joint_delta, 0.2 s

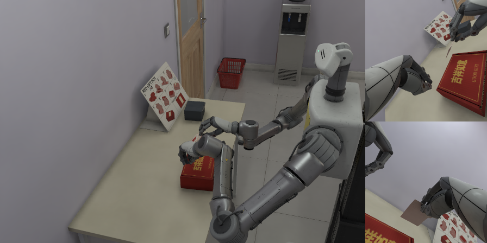R joints 17 37 -51 120 -50 -54 82, 595 -117 1055, 79 12 -60, 59 9 80, 0, tips 17 43 134, 24 55 135, 6 56 135, -11 52 130. L joints 39 44 -50 128 26 -71 47, 593 84 1042, 17 -11 -98, -84 50 -20, 0, tips 18 -45 134, 25 -56 135, 6 -54 135, -11 -56 131. Torso joints 825. Base. Camera 162 1231 2064, 31 -78 -55, -94 -34 -5

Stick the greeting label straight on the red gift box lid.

R488441476459387508536500t495509497i499494497m500497499r500500500 L500500500500500501500501t501497498i499502499m500500499r500499500 B500500500
